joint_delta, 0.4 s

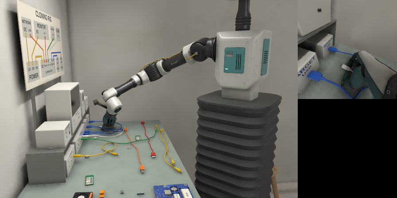R joints -15 68 69 -151 75 -39, 228 -711 -3, 22 -31 -93, -75 -66 4, 15, tips 18 25 106, 17 68 108, 7 44 73, -10 41 64, -22 40 57. Torso joints 373. Base. Camera 1101 370 470, -75 -62 -21, -64 77 0

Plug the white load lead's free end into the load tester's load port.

R515495494493505490501t500499500i500500500m500500501r500500502l501500501 B500500500
